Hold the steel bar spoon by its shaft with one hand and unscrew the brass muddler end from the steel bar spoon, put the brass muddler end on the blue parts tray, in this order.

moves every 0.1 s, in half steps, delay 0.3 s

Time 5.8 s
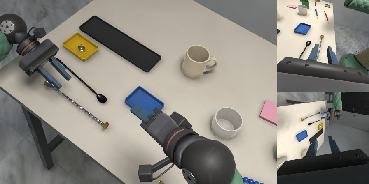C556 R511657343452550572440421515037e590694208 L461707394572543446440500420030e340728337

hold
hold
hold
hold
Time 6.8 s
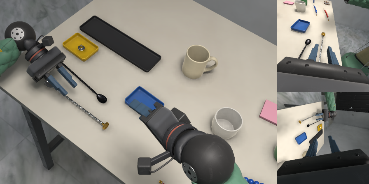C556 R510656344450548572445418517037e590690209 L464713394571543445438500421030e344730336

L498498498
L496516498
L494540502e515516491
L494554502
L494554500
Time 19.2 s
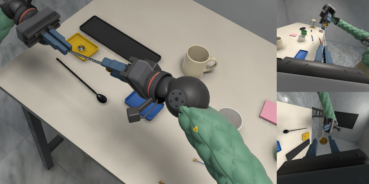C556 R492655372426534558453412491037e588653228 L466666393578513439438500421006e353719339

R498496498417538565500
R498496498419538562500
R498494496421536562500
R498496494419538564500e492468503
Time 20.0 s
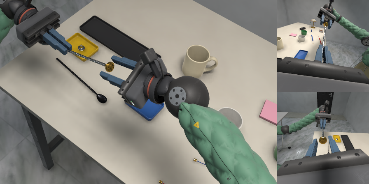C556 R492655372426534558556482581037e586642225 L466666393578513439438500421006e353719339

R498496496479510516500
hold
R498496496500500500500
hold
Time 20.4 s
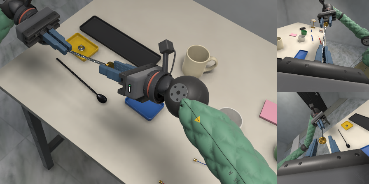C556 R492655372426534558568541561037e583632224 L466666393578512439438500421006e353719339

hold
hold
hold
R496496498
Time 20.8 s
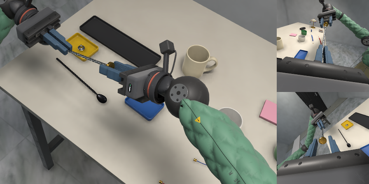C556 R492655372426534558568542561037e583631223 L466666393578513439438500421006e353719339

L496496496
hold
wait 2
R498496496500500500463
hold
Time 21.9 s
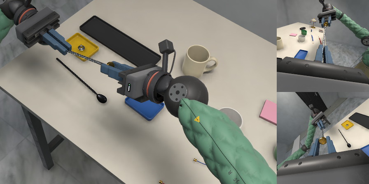C556 R492655372426534558567542561024e583631224 L466666393578513439439500421006e353719339

R500498496579462438500
R498498496579462436500e512552521
R498496496581462436500
R498496496579462438500
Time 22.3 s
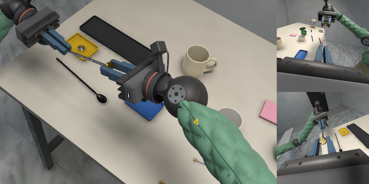C556 R492654372426534558564505577024e584637224 L466666393578512439438500421006e353719339

R498496496581462436500
R496496496581462434500
R498496496581462434500
R498498496579462436500
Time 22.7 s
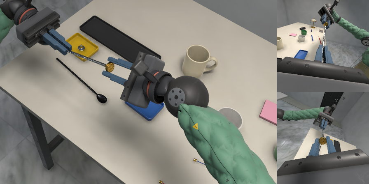C556 R492655372426534558526435571024e587647226 L466666393578513439438500421006e353719339

R498498496579462436500e501522516
R498496496581462434500
R498498496579462436500
R498496496581462434500 L496496498
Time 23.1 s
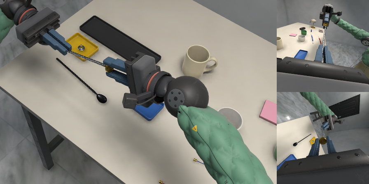C556 R492654372426534559472406519024e587651227 L466666393578513439438500421006e353719339

R498496496579464436500
R498496498581464434500 L496496500
R500496498583462433500 L496496500
R500498496581462436500e501516512
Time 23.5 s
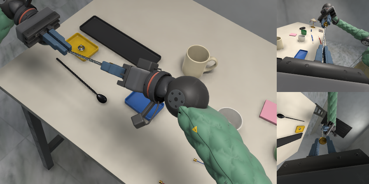C556 R492654372426534558436438454024e588655228 L466666393578513439438500421006e353719339

R500498496581462436500
R500496496581464436500
R498494496581464436500 L494496500
R498496496581462436500
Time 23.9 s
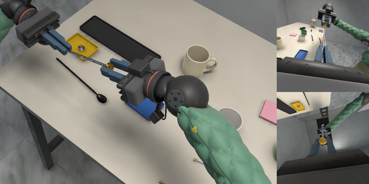C556 R492654372426534558439502421024e588657229 L466666393578513439438500421006e353719339

R500496496581462436500
R500496496581462436500e499512512
R500494496581462436500 L494496500
R500496496581462436500
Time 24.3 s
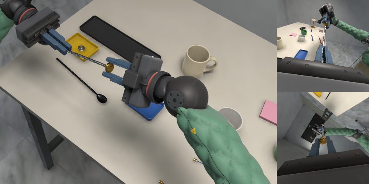C556 R492655372426534558485576437024e588659229 L466667393578513439438500421006e353719339

R500494496581462434500
R500494496570468445500
R500496496538482469500 L492498501
R500496496
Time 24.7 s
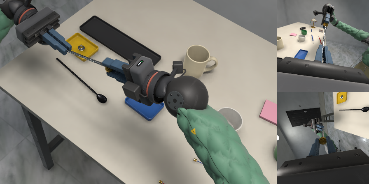C556 R492655373426534558538592495024e588661230 L466667393578513439439500421006e353719339

hold
hold
R498496496500500500500
hold
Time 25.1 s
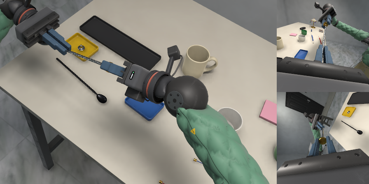C556 R492655373426534558558576530024e588661230 L466667393578513439439500421006e353719339

hold
hold
R500496496500500500513
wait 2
R498494498
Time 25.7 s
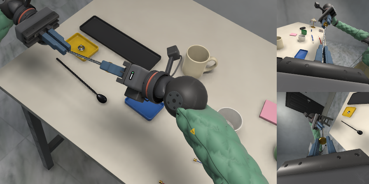C556 R491655373426534558558575530024e588661230 L465667393578513439438500421006e353719339

R496494498492504505500
R498494496466516527500 L500496496
R500494494437528547500 L502494494
R500494496424536558500
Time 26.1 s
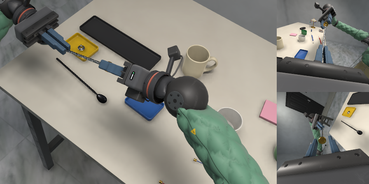C556 R492655373426534558558575530037e588662230 L465667393578513439438500421006e353719339

R498496498423538562500 L500494496
R496496498419538564500e499496508
R496496496419538564500
R498498498417538565500
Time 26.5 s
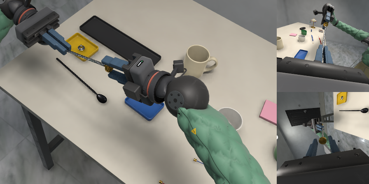C556 R492654372426535558534593488037e588660230 L466666393578513439438500421006e353719339

R498496496419538566500
R498496496419538564500
R498496496419538564500 L498496496
R496494498417538565500
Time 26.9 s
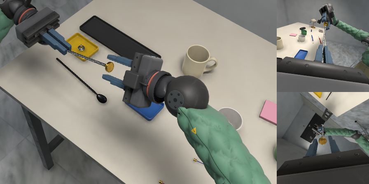C556 R492655372426534558474564428037e588658229 L466666393578513439438500421006e353719339

R498496498419538564500e497488508
R498496498421538562500
R498498496419538564500
R498494496419538564500e496486506
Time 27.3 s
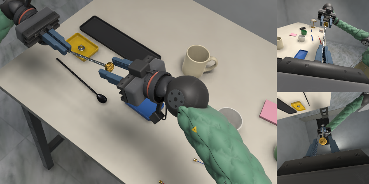C556 R492654372426534558437493423037e588655228 L466666393578513439438500421006e353719339

R498496496419538564500
R498496498419538564500
R496496498419538562500e495478508
R496496496419538562500
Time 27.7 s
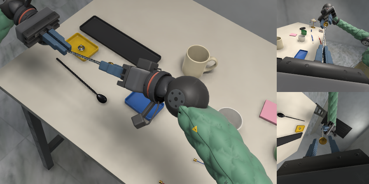C556 R492654372426534558441426468037e588653228 L466666393578513439438500421006e353719339

R498498496419538564500 L498496498
R498496496417538565500
R498496496421536562500e492470507
R498494498421538562500
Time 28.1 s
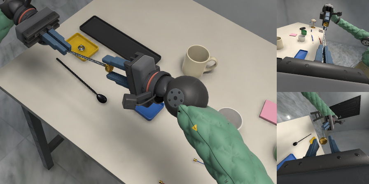C556 R492655372426534558484407534037e587649227 L466666393578513439438500421006e353719339

R498496498419538562500
R498496496419538562500
R498496496421536562500e486458505
R498496496419538564500
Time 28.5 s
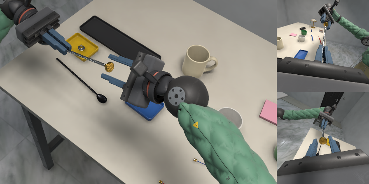C556 R492655372426534558532441574037e586642225 L466666393578513439438500421006e353719339

R498498498423536562500
R498496496449524540500
R498496496
hold
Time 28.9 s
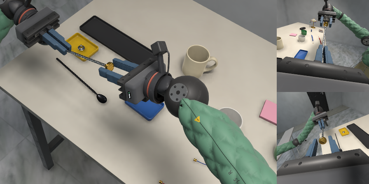C556 R492655372426534558567523571037e583631224 L466666393578513439438500421006e353719339

R498498498500500500500
hold
R498496496500500500463
hold
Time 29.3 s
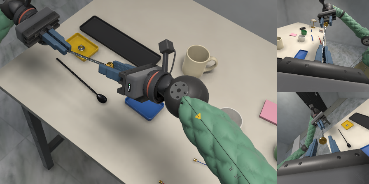C556 R492654372426534558567542561037e581626223 L466666393578513439438500421006e353719339

hold
hold
R498496498504498496500
R498496496532486475500
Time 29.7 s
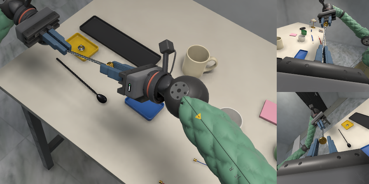C556 R492655372426534558567542561024e581626223 L466666393578513439439500421006e353719339

R498496496562470451500e520560521
R500496496577464438500
R498498496581462436500
R496496496581462438500
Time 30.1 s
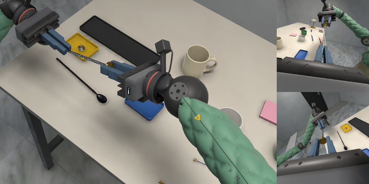C556 R492655372426534558567522571024e581628223 L465666393578513439438500421006e353719339

R496496496581462436500
R496496496579462436500e508542519
R498496496581462436500
R498498496581462436500
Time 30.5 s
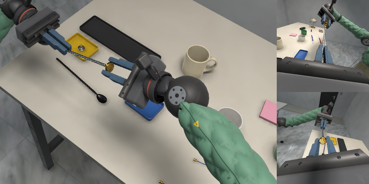C556 R492655372426534558537448577024e585640225 L466666393578513439438500421006e353719339

R498496496579462436500
R496496496581462434500
R496498496581462434500
R498498498581462434500
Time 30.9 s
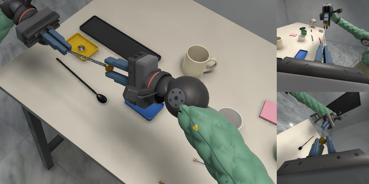C556 R492654372426534559484407534024e587648226 L466666393578513439438500421006e353719339

R498498498579462436500e501518516
R498498498581462434500 L496496498
R498498496583462433500
R498496496583462433500
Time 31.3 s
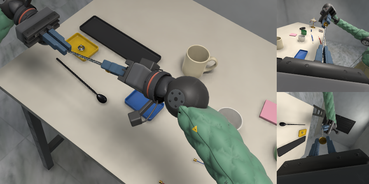C556 R492654372426534558441426468024e588652227 L466666393578513439438500421006e353719339

R498496496581462434500
R498496498579464436500 L496496500
R498496498581464436500e499514514
R498496496581462436500
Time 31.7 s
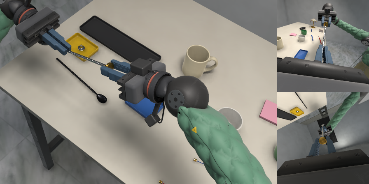C556 R492655372426534558437494423024e588656228 L466667393578513439438500421006e353719339

R500496496581462436500 L496496498
R498496496581462436500
R498496496579462436500 L494496498
R498496496579462436500
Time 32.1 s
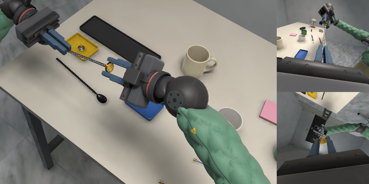C556 R492655372426534558474565429024e588658229 L466667393578513439438500421006e353719340

R500496496581462434500
R500496496581462434500e499510512 L494496500
R500496496577464438500 L494496500
R500496496549476460500
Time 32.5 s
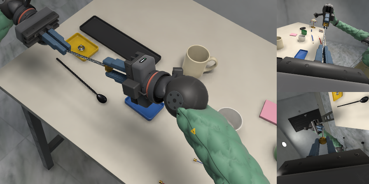C556 R492655372426534558528594480024e588659230 L465667393578513439439500421006e353719339

hold
R500496496504498496500
hold
hold
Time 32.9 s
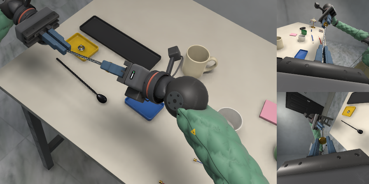C556 R492655372426534558557577528024e588661230 L465667393578513439438500421006e353719339

R498496498500500500500
hold
R498496496
hold
R500496496500500500513
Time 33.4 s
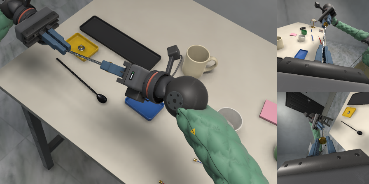C556 R491655373426534558559575531024e588661230 L465667393578513439439500421006e353719339

hold
hold
hold
R496496498498502500500
R498496498477510516500 L500496496
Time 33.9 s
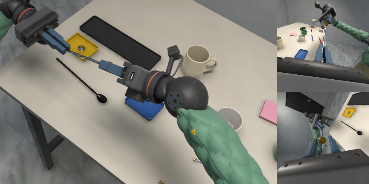C556 R492655372426534558559575531037e588661230 L465667393578513439438500421006e353719340

R498496496451522538500
R500494496434532553500 L500496496
R498494496426536558500 L502494496
R498494496421536562500
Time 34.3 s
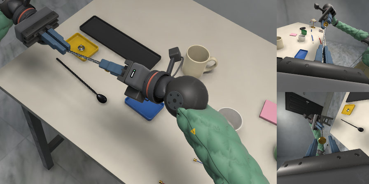C556 R492655372426534558553583518037e588661230 L465667393578513439438500421006e353719339

R496496498421536564500e499496508
R498498498419538564500 L498496496
R498498498419538564500
R498494496421538562500
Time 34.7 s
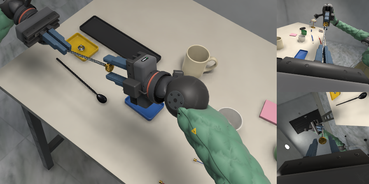C556 R492654372426534558509590458037e588659229 L466666393578513439438500421006e353719339

R496496496419538562500
R496496496419538564500
R498496498419538564500e497492510
R500496498419538564500
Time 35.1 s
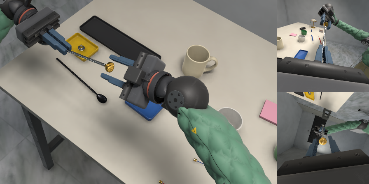C556 R492655372426534558457542420037e588657229 L466666393578513439438500421006e353719339

R498498498419538564500
R496494496421538564500
R498494496419538564500
R498496496419538562500
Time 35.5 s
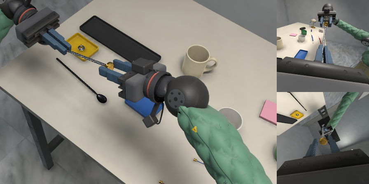C556 R492655372426534558433466434037e588655228 L466666393578513439438500421006e353719339

R498496498419538562500e495480508
R496496498421538562500
R498498496419538564500
R498496496419538564500
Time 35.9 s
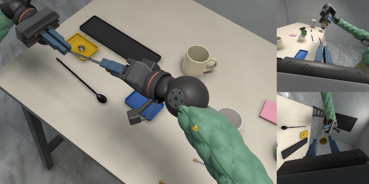C556 R492655372426534558448416483037e587651227 L466666393578513439438500421006e353719339

R498496496421536562500e492470507
R498496496419538564500
R498496498419538562500
R498496496419538562500
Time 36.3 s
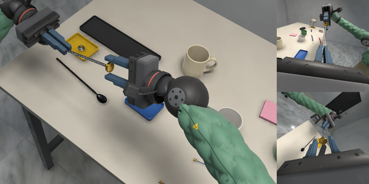C556 R492655372426534558503416554037e586646226 L466666393578513439438500421006e353719339

R496496496421538562500e484454505
R498496496421538564500
R498496498419536564500 L498496498
R498494498432530553500
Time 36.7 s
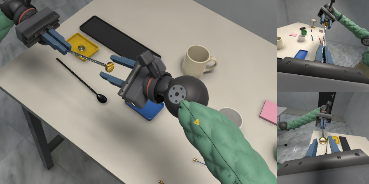C556 R492655372426534558552474581037e584636224 L466666393578512439438500421006e353719339

R498496496464516527500
R498498496490506507500
hold
hold
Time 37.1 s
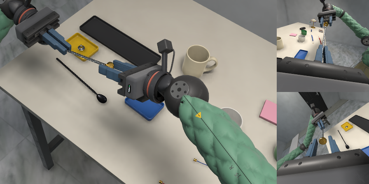C556 R492654372426534558567540562037e580625223 L466666393578512439438500421006e353719339

hold
R498496496500500500463
hold
hold
hold
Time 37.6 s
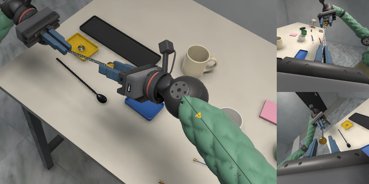C556 R492655372427534559568541561037e579623223 L466666393578513439438500421006e353719339

R498496496502498498500
R498496496528486478500
R498496496561472453500e520558521
R498496498578464440500
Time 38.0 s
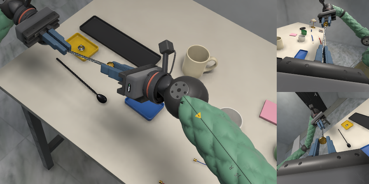C556 R492655372427534559568542561024e579623223 L466666393578513439438500421006e353719339

R498496496579462438500
R496496496579462436500e516560523
R496496496579462436500
R496496496581460436500
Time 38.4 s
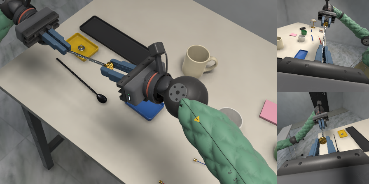C556 R492655372426534559561496579024e583632224 L466666393578512439438500421006e353719339

R498496496581462436500
R498498496581462434500
R498498496581462434500
R496498496579462436500
